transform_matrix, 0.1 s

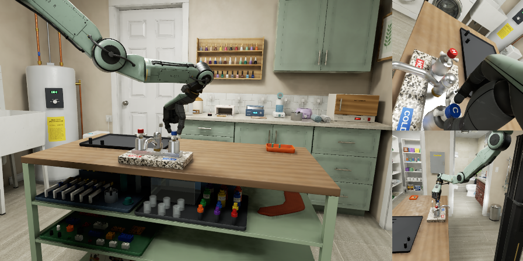R 549 -327 965, 0 0 -100, 26 97 1, 16, tips 19 31 149, 20 82 150, 8 52 89, -13 49 80. Base. Camera -402 -769 1143, 93 34 -17, 34 -94 2
matrix: -0.965 0.261 0.005 0.549 0.261 0.965 0.004 -0.327 -0.003 0.005 -1.000 0.965; gripper: 0.016; thumb: 0.019 0.031 0.149; index: 0.020 0.082 0.150; middle: 0.008 0.052 0.089; ring: -0.013 0.049 0.080
base: 0.000 0.000 0.000

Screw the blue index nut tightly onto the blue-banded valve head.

matrix: -0.965 0.261 0.005 0.549 0.261 0.965 0.004 -0.327 -0.003 0.006 -1.000 0.965; index: 0.020 0.081 0.150
